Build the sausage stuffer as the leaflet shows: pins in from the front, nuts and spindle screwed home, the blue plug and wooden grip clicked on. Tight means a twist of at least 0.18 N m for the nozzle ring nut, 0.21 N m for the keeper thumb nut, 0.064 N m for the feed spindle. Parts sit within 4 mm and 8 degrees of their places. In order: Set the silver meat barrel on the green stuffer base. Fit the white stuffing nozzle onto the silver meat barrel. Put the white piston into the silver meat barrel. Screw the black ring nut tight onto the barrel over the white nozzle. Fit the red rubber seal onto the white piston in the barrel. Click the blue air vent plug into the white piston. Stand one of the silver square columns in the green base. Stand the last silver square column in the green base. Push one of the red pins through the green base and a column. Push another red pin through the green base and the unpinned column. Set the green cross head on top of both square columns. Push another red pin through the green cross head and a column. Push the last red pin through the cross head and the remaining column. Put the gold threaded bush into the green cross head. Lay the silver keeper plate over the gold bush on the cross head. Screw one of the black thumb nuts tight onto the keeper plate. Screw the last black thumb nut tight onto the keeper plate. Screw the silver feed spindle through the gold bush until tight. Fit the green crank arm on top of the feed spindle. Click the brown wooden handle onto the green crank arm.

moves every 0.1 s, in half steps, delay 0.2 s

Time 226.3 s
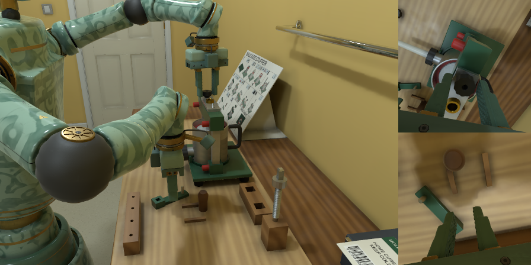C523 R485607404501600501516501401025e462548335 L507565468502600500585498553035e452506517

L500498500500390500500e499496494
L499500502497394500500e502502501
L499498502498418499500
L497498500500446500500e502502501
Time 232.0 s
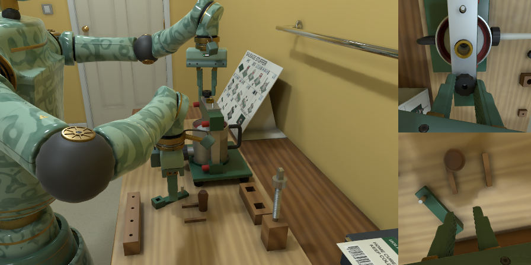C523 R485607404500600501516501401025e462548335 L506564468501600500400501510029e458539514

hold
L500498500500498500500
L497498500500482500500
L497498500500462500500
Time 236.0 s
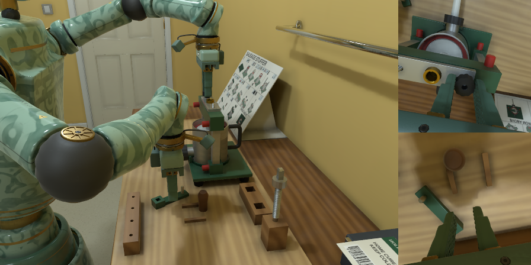C523 R485607404501600501516501401025e462548335 L507564468501600499486501599026e451505516

L500500500498518499500
L500500500500538500500
L498500499501568498500
L498500499501594498500
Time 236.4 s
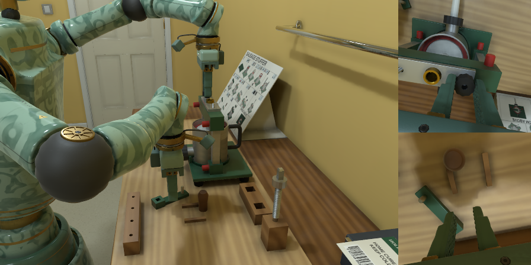C523 R485607404501600501516501401025e462548335 L507564468501600499496501600025e452506517

L499500502501606498500
L500500500500608500500
L498500499500610500500e507526503
L500500500501612498500
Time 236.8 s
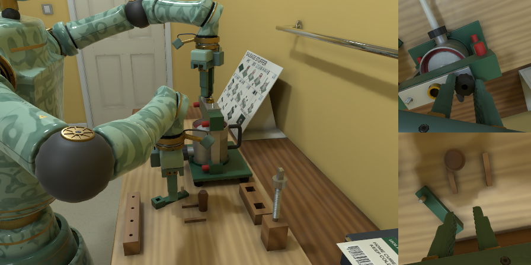C523 R485607404501600501516501401025e462548335 L507564468501600499553500585025e453511519

L500500500501610498500
L500500500501612498500
L498500499501610498500
L498500499501610498500
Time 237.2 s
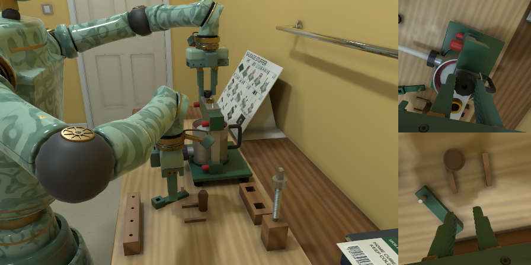C523 R485607404501600501516501401025e462548335 L507564468501600499600499507025e455519519

L498500499500610500500
L500500500500610500500
L500500500498610499500
L498500499498612499500
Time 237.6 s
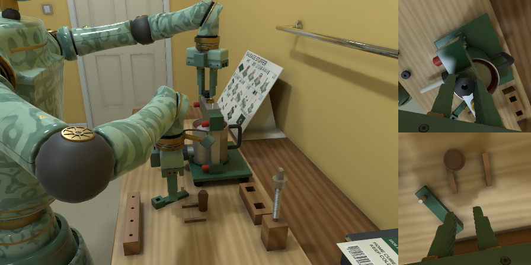C523 R485607404501600501516501401025e462548335 L507564468500600499572499431025e456527519

L498500499500610497500
L498500499500610497500
L500500500498610499500e503512497
L500500500500610500500e499500502
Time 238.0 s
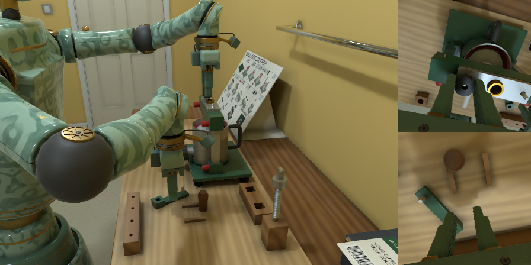C523 R485607404501600501516501401025e462548335 L506564468501600500497500400025e457534517

L500500500498610499500e500504500
L498500499498610499500e500508500
L498500499500608500500
L498500499500602500500
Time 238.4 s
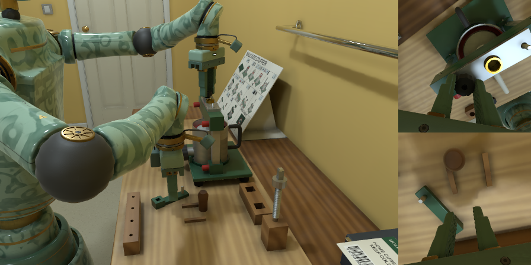C523 R485607404501600501516501401025e462548335 L507565468501600499431500427025e457534517

L500500500500580500500
L498500499500552500500
L498500499500526500500
hold
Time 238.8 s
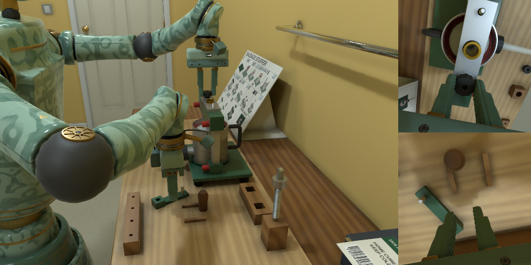C523 R485607404501600501516501401025e462548335 L506565468500600499400500496025e458538515

L500500500498502499500
hold
hold
L500500500500500500510
